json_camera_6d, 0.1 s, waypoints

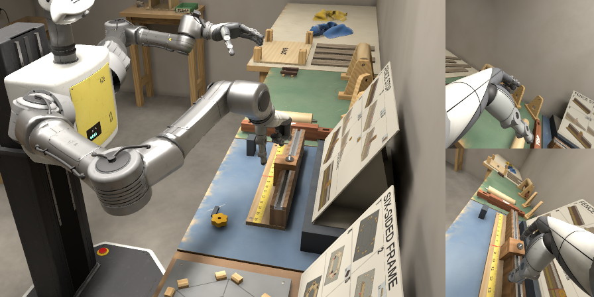R 130 4 1223, 8 84 54, 60 -48 64, 54, tips 11 3 134, 17 99 137, 7 47 80, -11 44 72. L 82 -367 1634, 55 69 -48, -84 45 -31, 104, tips 9 10 133, 25 -112 135, 6 -113 135, -11 -113 131. Base. Camera 750, -2 -87 -49
{"right": {"position": [0.130, 0.004, 1.223], "rotation": [-0.793, -0.275, 0.543, 0.603, -0.477, 0.640], "gripper": 0.054, "thumb": [0.011, 0.003, 0.134], "index": [0.017, 0.099, 0.137], "middle": [0.007, 0.047, 0.080], "ring": [-0.011, 0.044, 0.072]}, "left": {"position": [0.082, -0.367, 1.634], "rotation": [0.005, -0.570, -0.822, -0.838, 0.446, -0.314], "gripper": 0.104, "thumb": [0.009, 0.010, 0.133], "index": [0.025, -0.112, 0.135], "middle": [0.006, -0.113, 0.135], "ring": [-0.011, -0.113, 0.131]}, "base": [0.000, 0.000, 0.000]}

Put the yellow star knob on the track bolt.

{"right": {"position": [0.059, 0.036, 1.169], "rotation": [-0.916, -0.173, 0.362, 0.399, -0.492, 0.774], "gripper": 0.038, "thumb": [0.013, 0.013, 0.134], "index": [0.017, 0.087, 0.136], "middle": [0.007, 0.047, 0.080], "ring": [-0.011, 0.044, 0.071]}, "left": {"position": [0.082, -0.367, 1.634], "rotation": [0.005, -0.569, -0.822, -0.838, 0.447, -0.314], "gripper": 0.104, "thumb": [0.009, 0.010, 0.133], "index": [0.025, -0.112, 0.135], "middle": [0.006, -0.113, 0.135], "ring": [-0.011, -0.113, 0.131]}, "base": [0.000, 0.000, 0.000]}
